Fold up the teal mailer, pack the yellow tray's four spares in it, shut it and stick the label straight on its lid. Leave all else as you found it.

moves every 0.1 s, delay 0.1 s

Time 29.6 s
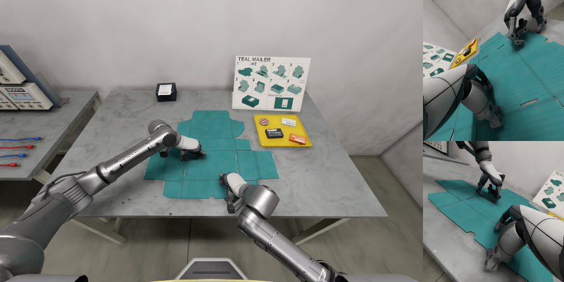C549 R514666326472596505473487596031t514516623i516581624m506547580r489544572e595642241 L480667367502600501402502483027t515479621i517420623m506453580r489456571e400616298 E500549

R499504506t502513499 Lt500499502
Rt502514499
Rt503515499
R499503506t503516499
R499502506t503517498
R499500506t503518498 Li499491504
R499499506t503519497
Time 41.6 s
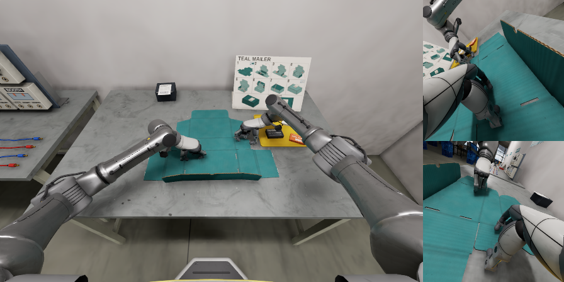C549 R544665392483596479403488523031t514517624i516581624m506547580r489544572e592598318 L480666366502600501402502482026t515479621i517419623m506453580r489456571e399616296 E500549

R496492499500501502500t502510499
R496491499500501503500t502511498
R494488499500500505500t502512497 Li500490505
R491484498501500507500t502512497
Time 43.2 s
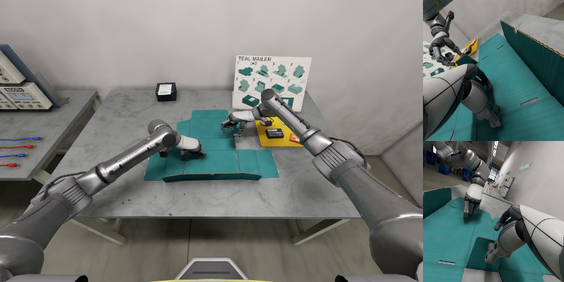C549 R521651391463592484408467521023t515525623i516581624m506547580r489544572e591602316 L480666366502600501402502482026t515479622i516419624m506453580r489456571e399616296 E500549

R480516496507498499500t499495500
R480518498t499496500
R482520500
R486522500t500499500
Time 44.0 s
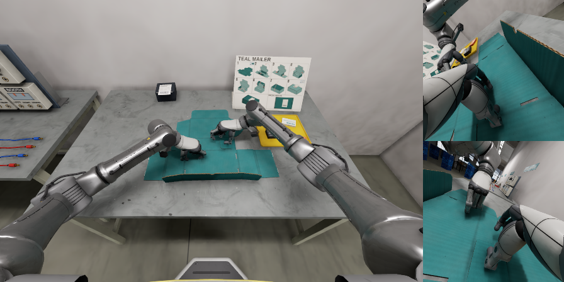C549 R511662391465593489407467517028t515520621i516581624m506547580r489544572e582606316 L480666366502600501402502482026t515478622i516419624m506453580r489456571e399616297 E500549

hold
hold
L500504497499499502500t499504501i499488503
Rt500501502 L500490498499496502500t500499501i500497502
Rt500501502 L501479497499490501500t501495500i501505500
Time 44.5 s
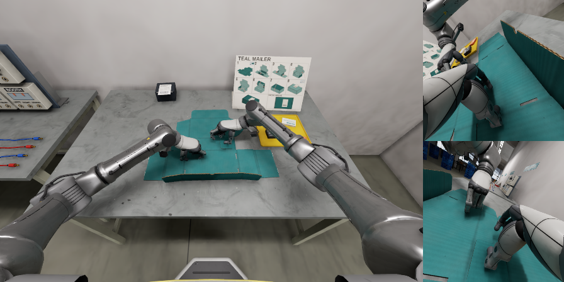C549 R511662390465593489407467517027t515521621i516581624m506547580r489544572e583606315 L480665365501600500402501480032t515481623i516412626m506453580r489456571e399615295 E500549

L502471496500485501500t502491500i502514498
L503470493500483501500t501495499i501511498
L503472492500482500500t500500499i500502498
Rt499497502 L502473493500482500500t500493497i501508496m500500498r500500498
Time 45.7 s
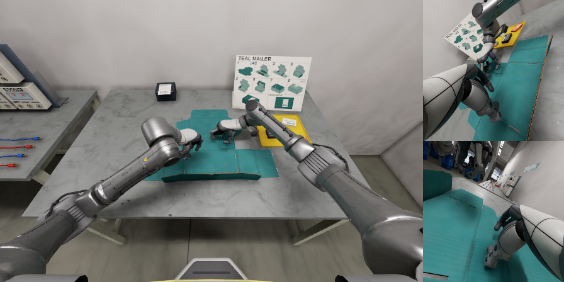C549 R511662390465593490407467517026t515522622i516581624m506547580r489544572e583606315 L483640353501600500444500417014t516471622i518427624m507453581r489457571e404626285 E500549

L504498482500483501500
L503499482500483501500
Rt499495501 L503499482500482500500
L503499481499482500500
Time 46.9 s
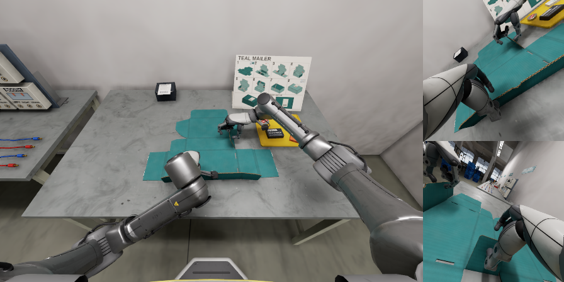C549 R523651390465593490407467517029t514518623i516581624m506547580r489544572e595602313 L486650337500600500503500400009t517467622i518431624m507453580r489457571e422640268 E500549

R533473482506496499500 L499513500t501495500i501506500
R531477469506496500500t500501499 L499508499t501495500i501506500
R525486459505496500500 Lt500499500i500503499
R521494453503496500500 Lt500495498i500505497m500500499r500500499
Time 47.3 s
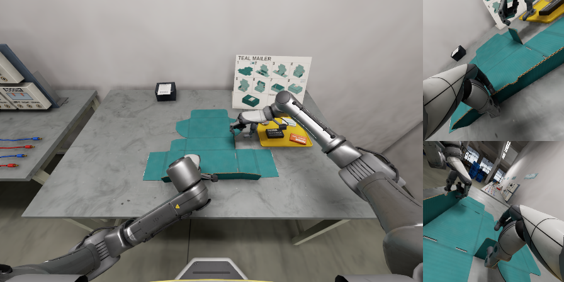C549 R536642379466594497406466509028t515520622i516581624m506547580r489544572e612603302 L486653337500600500503500400001t517463622i519437624m507453580r489457571e421641267 E500549

R517498451501496500500e534502465 Lt501487496i502512494m500500496r500500497
R516499450501497500500 L499499501t502481493i504518491r500500497
R516499449501497500500 L499499503t502479491i504518490m500500497r500500497
R516499449501496501500 L499499503t502480490i504517489m500500497r500500497
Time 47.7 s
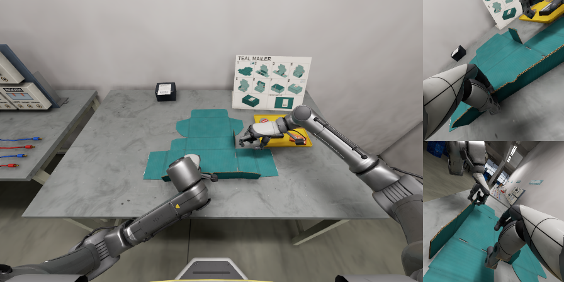C549 R543641359467594499406467504027t515520622i516581624m506547580r489544572e627603286 L486654338500600500503500400000t518458621i520443621m507453576r489457568e421641267 E500549

R516500449501496501500 L499500502t502479490i504518489m500500497r500500497
R516500450501497500500 L499503501t502479490m500500497r500500497
R515504453501497500500 L499506500t502479490m500500497r500499497
R511521466501497500500 L499508499t502479491m500500497r500499497
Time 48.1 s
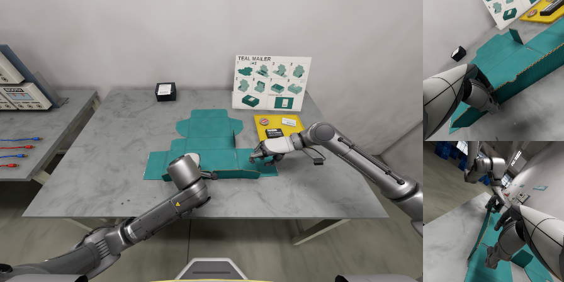C549 R550642338467594500406467499027t515520622i516581624m506547580r489544572e637602269 L486654339500600500503500400000t518457621i520443621m507453573r489456564e421641268 E500549

R506537484 L499511499t502479490m500500497r500499497
R505538508 Lt502479490m500500497
R505528526 L499510500t502479491m500499497r500499498
R500515533 Lt502478491e497500500
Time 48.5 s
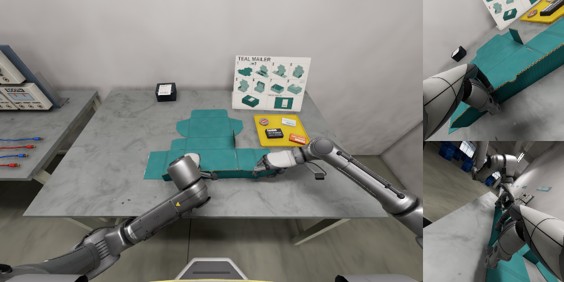C549 R553656340466594500406466498027t515520622i516581624m506547580r489544572e634607268 L486654340500600501503501400000t518458620i520444620m507452569r489455561e420641268 E500549

R492505532 Lt502478491r499498499
R483501528i500499499 Lt502479491
R476499524 Lt502479491
R471499517 Lt502479491
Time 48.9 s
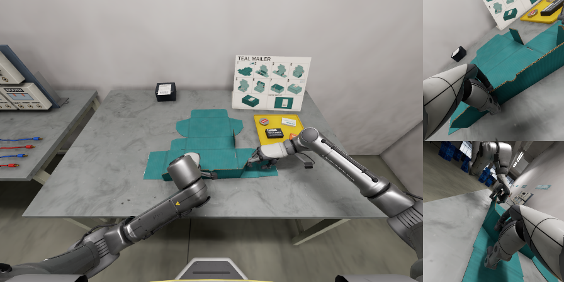C549 R548657352466594499406466497027t515520622i517580623m506547580r489544572e626610279 L486654340500600501503501400000t518458620i520443621m507452568r488453560e420640269 E500549

R468499509 Lt502479491
R467499500i499501500 Lt502479491
R467499492 Lt502478491
R470499484i499502500 Lt502478491
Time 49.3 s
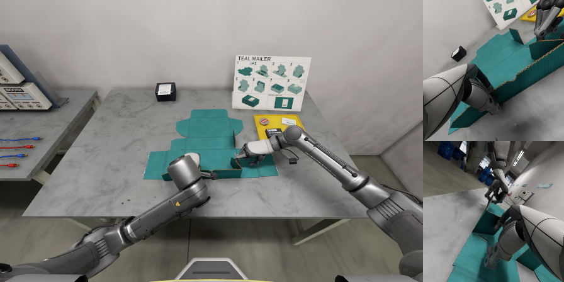C549 R534658353467594499406467498027t515520622i517580623m506547580r489544572e620613284 L486654340500600501503501400000t518458620i520444620m507452568r488453560e420640269 E500549

R475499478 Lt502478491
R484499479 Lt502478491
R491500482e504501492 Lt502478491
R496500490i500501501 Lt502478491
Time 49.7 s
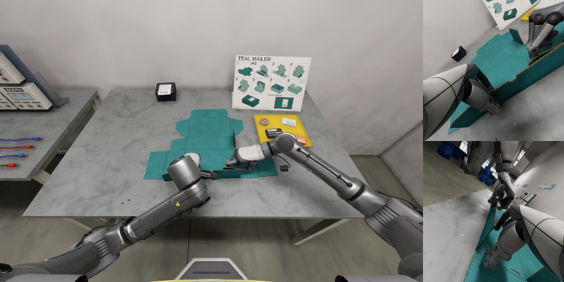C549 R527657345467594500406467498027t515520622i517581623m506547580r489544572e620615280 L486654340500600501503501400000t518458620i520444620m507452568r488453560e420640269 E500549

Lt502478491
Lt502478491
Lt502478491
Lt502478491
Lt502478491
Lt502478491
Lt502478491
Lt502478491
Lt502478491
Lt502478491
R498500500500500499500 Lt502478491
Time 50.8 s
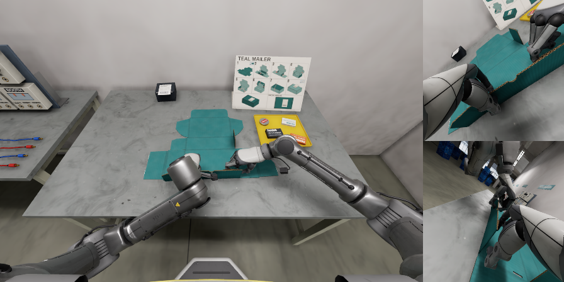C549 R527657344466594500406466498027t515520622i516581624m506547580r489544572e621615280 L486654339500600501503501400000t518458621i520444620m507452568r488453560e420640269 E500549

R492500506499506496500 Lt502478491
R486499513498513493500i500501500 Lt502478491
R483497517498517492500 Lt502478491
R482496518498518492500 Lt502478491
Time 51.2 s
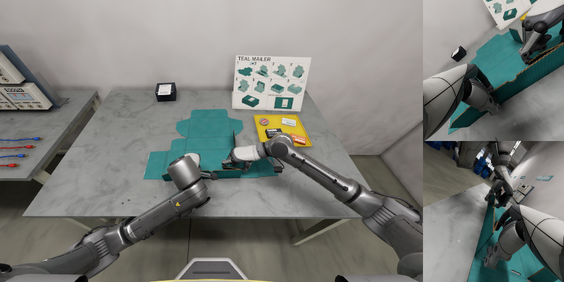C549 R523657349474597501404474514028t515520622i517581624m506547580r489544572e618616282 L486654340500600501503501400000t518458621i520444620m507452568r488453560e420640269 E500549

R483497517498518491500 Lt502478491
R483497517498518491500i500499500 Lt502478491
R483497518498517491500 Lt502478491
R483497518498517491500 Lt502478491
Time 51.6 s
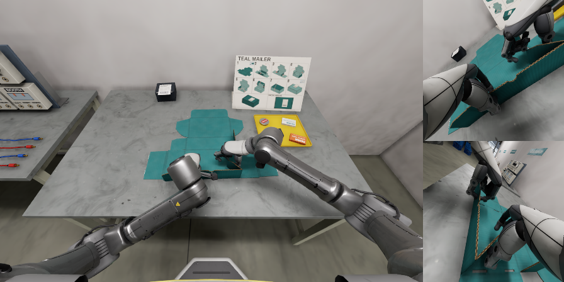C549 R516656356487599502409487539028t515520622i517581624m506547580r489544572e608621287 L486654340500600501503501400000t518458621i520444620m507452568r488453560e420640269 E500549

R483498518498518491500 Lt502478491
R483501518499518492500 Lt502478491
R487513514499514493500 Lt502478491
R492525509499509495500 Lt502478491
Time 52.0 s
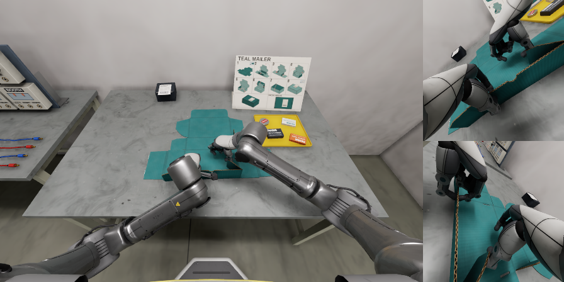C549 R510658363498600500419498559027t515520622i517581624m506547580r489544572e596625291 L486654340500600501503501400000t518458621i520444620m507452568r488453560e420640269 E500549

R496525505500505497500 Lt502478491
R499519502 Lt502478491
R500511500 Lt502478491
Lt502478491
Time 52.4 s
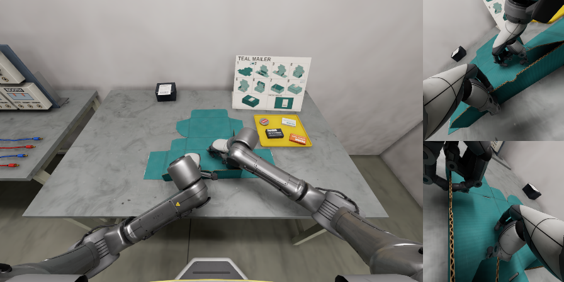C549 R509666364501600500422500562027t515520622i517580624m506547580r489544572e592627290 L486654340500600501503501400000t518458621i520444620m507452568r488453560e420640269 E500549

Rt500501501 Lt502478491
Lt502478491
R500501500 Lt502478491
R500505500 Lt502478491
R500509500 Lt502478491
R501513500i500501500 Lt502478491
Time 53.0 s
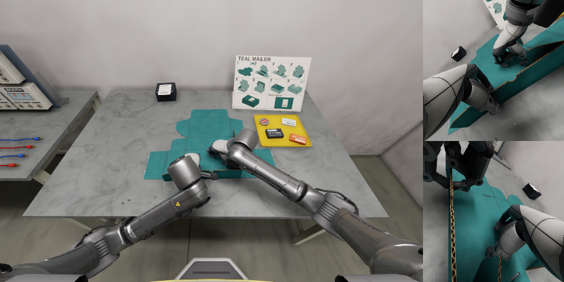C549 R509666364500600501422500563027t515520622i517580623m506547580r489544572e592627290 L486654340500600501503501400000t518458621i520444620m507452568r488453560e420640269 E500549

R501516500t500501500 Lt502478491
R501517499 Lt502478491
R501516499t500502502 Lt502478491
Rt500503502i500500502 Lt502478491
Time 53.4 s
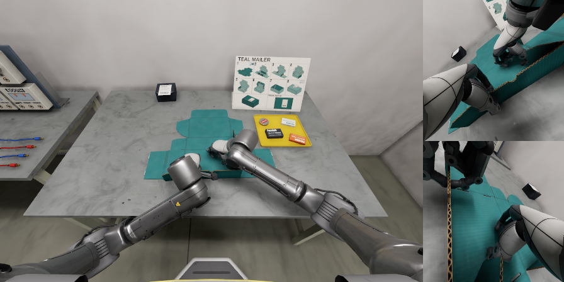C549 R509667365500600501422499563028t515519620i517580621m506547580r489544572e591628291 L486655340500600501503501400000t518458621i520444620m507452568r488453560e420640270 E500549

Rt500507501i500496501m500500498r500500497 Lt502478491
Rt501510501i501492500m500500496 Lt502478491
Rt501511501i501491500r500500497 Lt502478491
Rt500511501m500500497r500500497 Lt502483493i503513493
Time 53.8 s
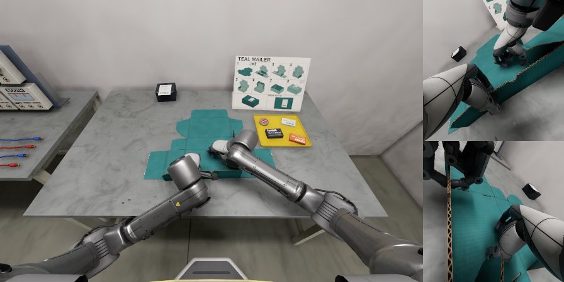C549 R509667365500600501422499563024t515521619i518576620m506547577r489544569e591628291 L486654340500600501503501400000t518458621i520444620m507452568r488453560e420640270 E500549

R501514499t500508501i500496501m501500497r500500497 L500505500t501494498i501505498
R500513499t500505502i500501502m501500497r500500497 L500502500t500501500i500500501
Rt500503502i499503502m500500497r500501497 L500501500i500499500
Rt500502502i499504503m500500497r500501497 Lt500501500
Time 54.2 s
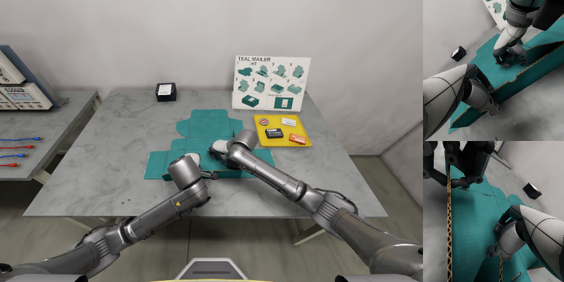C549 R509667365501600500422500563022t515522619i518572620m507547573r489544565e592627290 L486654340500600500503500400000t518460621i520443621m507452568r488453560e420640269 E500549

Rt500501502i499505503 L499501500500500500500t500501500i500498500
Ri499506503m500500501r500500501 L499501500t499503500i499497500
Rt500500502m500500503r500500503 Lt499508500i499490501m500501504r500501503
Ri499507503m500500504r500500504 L499497500500501500500t498511501i498487502m500502507r501503506
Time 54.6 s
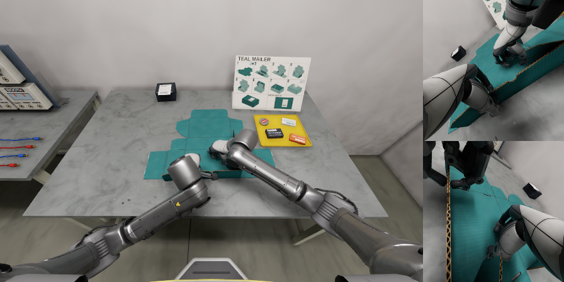C549 R509667365501600500422500563022t515522619i518572620m507547573r489545565e592627290 L486655340500600500503500400002t518463621i519439621m507452569r488453561e420640269 E500549

Rm500500503 L498479498502507500500t498513501i498485502m500502508r501503507
Rm500500503r500499502 L495463498504514499500t498512501i498487501m500500507r500502507
Rr500499502 L489468504504518497500i499491501m500499505e470486511
Rm500500502 L483482511502519496500r500500503
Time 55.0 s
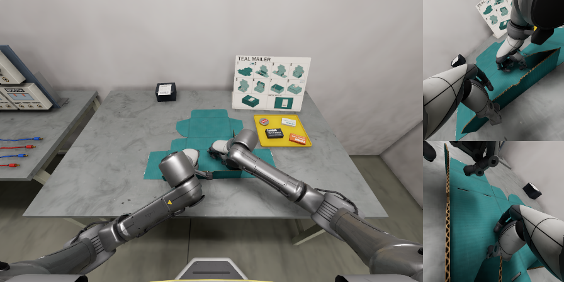C549 R509667365500600500422500563021t515522619i518573620m507547577r489544568e591627290 L484644340502600505486505401024t515478622i517422623m507453578r489457569e413637273 E500549

Rr500500502 L479491516501519494500m500500502
Rt500499503m500500501 L477496518500518493500
Rm500500501 L477498519500518494500r500500501
L477499521500518494500
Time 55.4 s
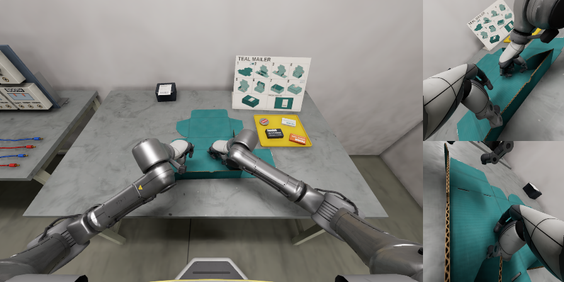C549 R509667365501600500422500563022t515522619i518573620m507547578r489544570e592627290 L476641347510599503460507409026t515479622i517420623m507453580r489457571e396629273 E500549

L479502523499519494500
L480505526499519494500
L482509531499518495500
L483513535498518496500
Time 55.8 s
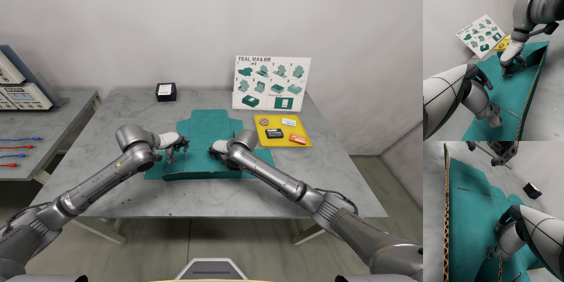C549 R510667365501600500422500563022t515522620i518573620m507547578r489544570e592627290 L468643357517598498437510423026t515479622i517420623m507453580r489457571e384617278 E500549

L484515538498519496500
L484516538498519496500
L484516538498518497500
L485515538498518497500
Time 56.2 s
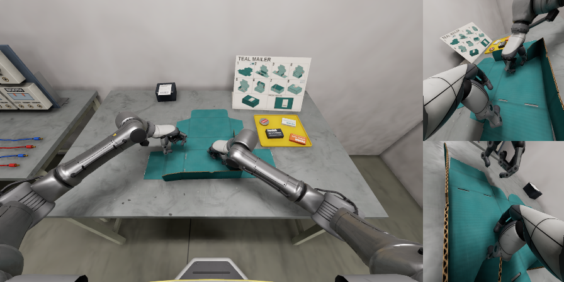C549 R510667365501600500422501563022t515522620i518573620m507547578r489544570e592627290 L461650372520597489418511443026t515479622i517420623m507453580r489457571e383606292 E500549

L486515538498518497500
L486516536498518497500
L488523531499516498500
L491529525499513499500
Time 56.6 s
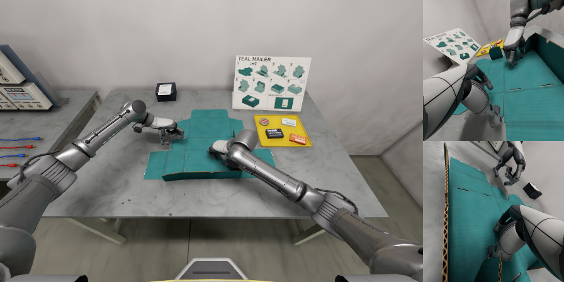C549 R510667364501600500422501563022t515522620i518573620m507547578r489544570e592627290 L456657386521596481407514466026t515479622i517420623m507453580r489457571e396600308 E500549

L495522514499507500500
hold
hold
hold
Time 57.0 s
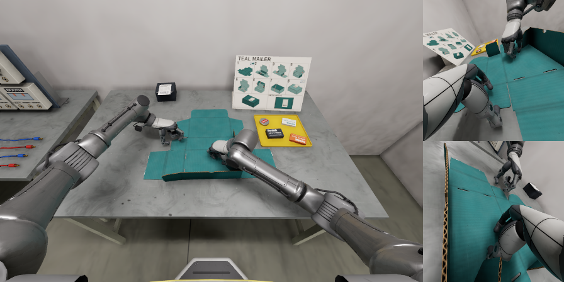C549 R509667364501600500422500563022t515522620i518573620m507547578r489544570e592627290 L455663390521596479405514472026t515479622i517420623m507453580r489457571e404599314 E500549

hold
hold
L499501500
hold
hold
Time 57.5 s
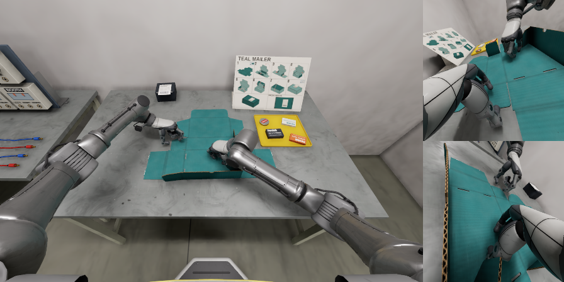C549 R509667364501600500422500562022t515522620i518573620m507547578r489544570e592627290 L454663390520596479405514471026t515479622i517420623m507453580r489457571e404599313 E500549

hold
L499501503
L498502505
L500504504
L501507501501500500500
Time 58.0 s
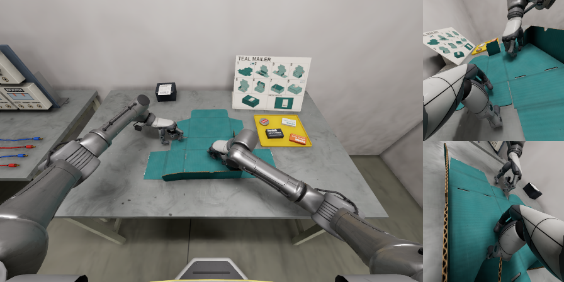C549 R509667364501600500422500562022t515522620i518573620m507547578r489544570e592627290 L454664391520596479405514471026t515479622i517420623m507453580r489457571e406599315 E500549

L502509500
L502508500
L503505500
L503502500
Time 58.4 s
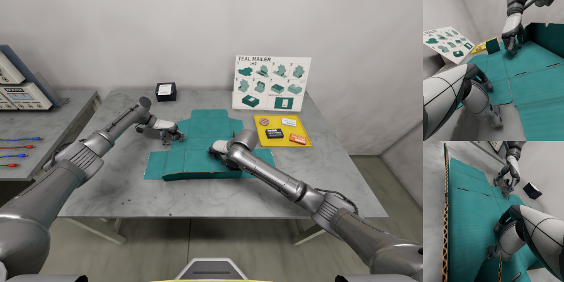C549 R509667364501600500422500563022t515522620i518573620m507547578r489544570e592627290 L455666391520596480405514472026t515479621i517420623m507453580r489457571e408600315 E500549

L504502499
L505502499t500500501
L506502498
L507502498
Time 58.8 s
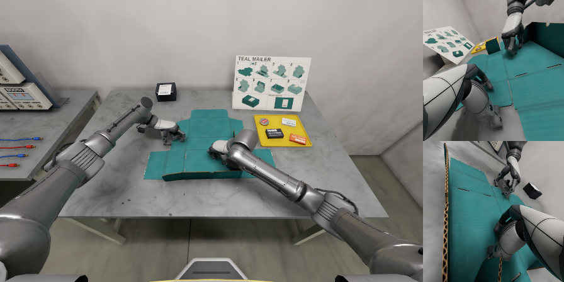C549 R510667364501600500422500562022t515522620i518573620m507547578r489544570e592627290 L456666391520596480405514472027t515480622i517420623m507453580r489457571e408600315 E500549

L507502497t500499501
L508503497
Lt501495501
L505503497
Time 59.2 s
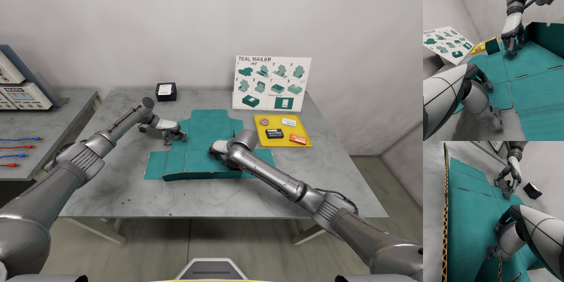C549 R510667364501600500422501562022t515521620i518573620m507547578r489544570e592627290 L458666391519596480405513472032t514485622i517420623m507453580r489457571e408600315 E500549

Lt501492501
Lt501491501
L505501497t502490501
L505499497t502489501
L505496498t502488500
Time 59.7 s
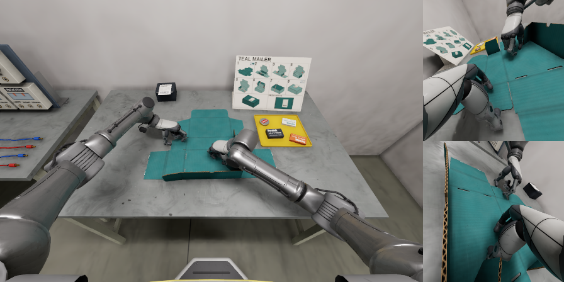C549 R510667364501600500422501562022t515521620i518573620m507547578r489544570e592627290 L458666391519596480405513472032t514485623i517420623m507453580r489457571e408600314 E500549

L506494498t502486499
L506492499500500498500t503485498
L507490499500500497500t503484497
L509486499501499494500t503483496
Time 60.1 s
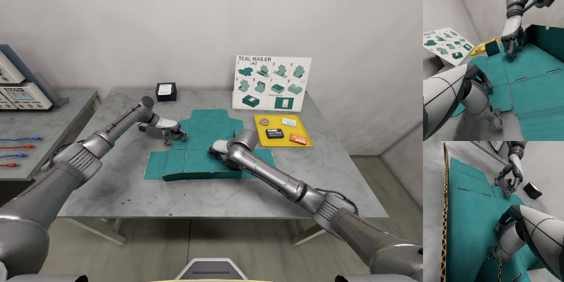C549 R510667364501600500422501562023t515521620i518573620m507547578r489544570e592627290 L458663390520596480405514472032t514485624i517420623m507453580r489457571e406600314 E500549

L511482499502499492500t503482496
L514481499502500491500t504481495
L517482499502500490500t504480495
L520484499502500490500t504480496
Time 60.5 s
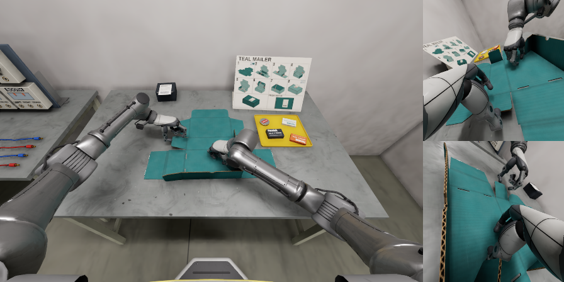C549 R510667364501600500422501562024t515520620i518573620m507547578r489544570e593627290 L461655391529594483407524473027t515480622i517420623m507453580r489457571e404601312 E500549

L517485500502499491500t500499500
L516487501t498510503
L518491501501500497500t498512503
L521495502t498508502
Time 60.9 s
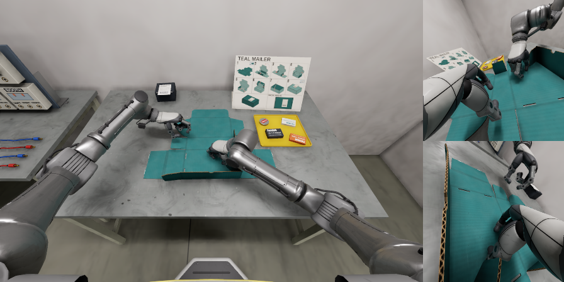C549 R509667364501600500422500562023t515521620i518574620m507547578r489544570e592627290 L469649391538591485410534473020t516473621i517420623m507453580r489457571e405602312 E500549

L522499502
R501513499 L521503503t500502500
L520507502
L521512499504501501500
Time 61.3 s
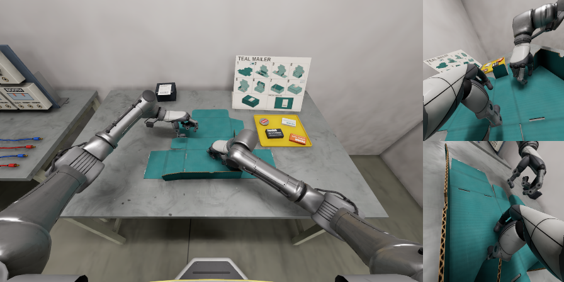C549 R509667364501600500422500562023t515521620i518574620m507547578r489544570e592627290 L478649392539591485410535473026t515479622i517420623m507453580r489457571e410603314 E500549

L521515497508502502500e507507499
L521517498506502502500
L519517500
L516520501
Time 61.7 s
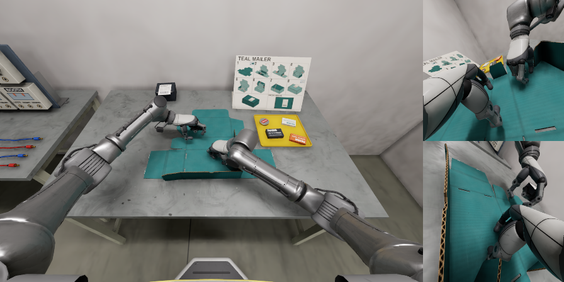C549 R509667364501600500422500562023t515521620i518574620m507547578r489544570e592627290 L486656391537592491409534478026t515479622i517420623m507453580r489457571e415606314 E500549

L512521500
L507514500
L502505500
hold
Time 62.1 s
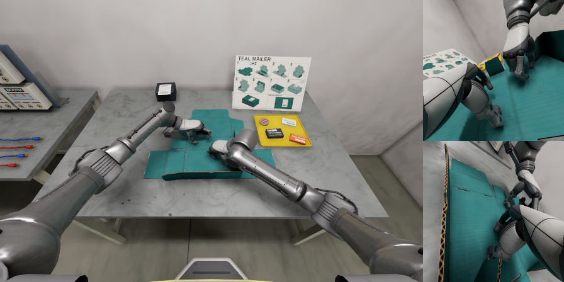C549 R509667364501600500422500562023t515521620i518574620m507547578r489544570e592627290 L491662391537592491409534478026t515479622i517420623m507453580r489457571e419607314 E500549

hold
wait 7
L499499500501500501500t500498500i500502500
L495491501502500503500t501495500i500505500
L489484502502501505500
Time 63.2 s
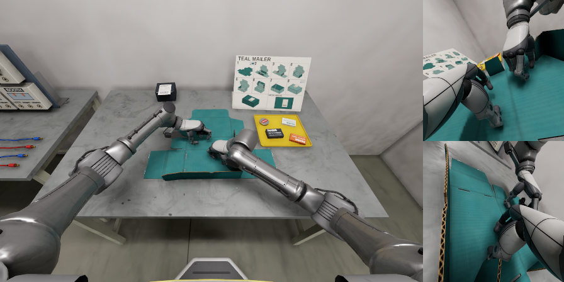C549 R509667364501600500422500562023t515521620i518574620m507547578r489544570e592627290 L490662391536593492408534478025t515478622i517421623m507453580r489457571e417607314 E500549

L483484504500502508500t501496500i501505500
L481490507498504512500t501496500i501505500
L480498509498505514500t501496500i501505500
L481502510498504513500t501496500i500505500
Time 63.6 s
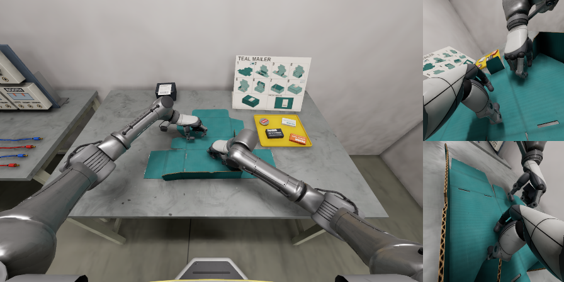C549 R509667364501600500422500562023t515521620i518574620m507547578r489544570e592627290 L483657394522597491404521482016t516473622i518428623m507453580r489457571e416600318 E500549

L484504507499503510500t501496500i500505500
L487504505500502506500t500496500i500505500
L489504503501501505500t501496500i501505500
L490503503502501504500t501496500i501505500
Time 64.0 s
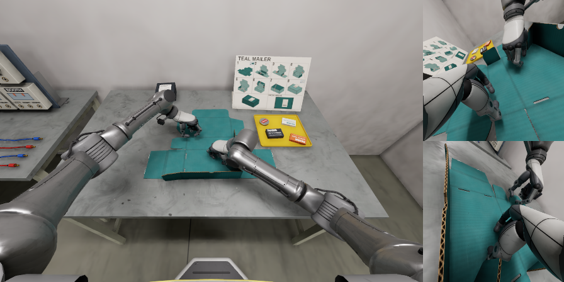C549 R509667364501600500422500562023t515521620i518574620m507547578r489544570e592627290 L476659396510599489401508486008t517468622i518434624m507453580r489457571e417596321 E500549

L490504502501501504500t501496500i501505500
L490504502501501504500t501496500i500504500
L490504503501501504500t501496500
L490504502501501503500t501496500
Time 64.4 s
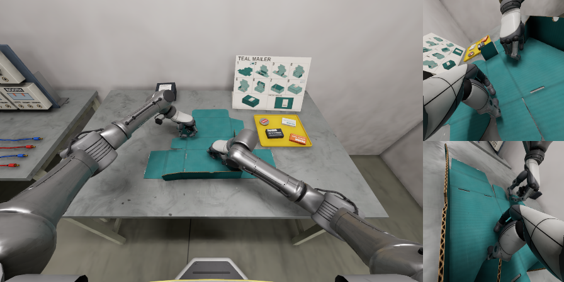C549 R509667364501600500422500562023t515521620i518574620m507547578r489544570e592627290 L471660397504600491401503488000t518463622i519439624m507453580r489457571e417595321 E500549

L494503501501501502500t500499500i500503499
Lt500495498i501507497m500500498r500500498
L500500500t500501500i500501500m500500501r501500500
Lt500496499i500502499m499500500r500500499
